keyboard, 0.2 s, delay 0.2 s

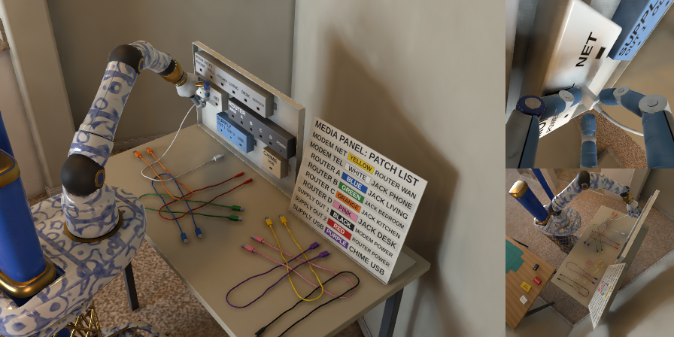R -184 1058 1836, 44 78 45, -66 62 -42, 26, tips 0 -19 147, 18 11 143, -21 11 145. Base. Camera 2030, 0 60 80, 100 0 0

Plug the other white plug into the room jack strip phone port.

> a3 r8 s4 x2 index -1 0 0
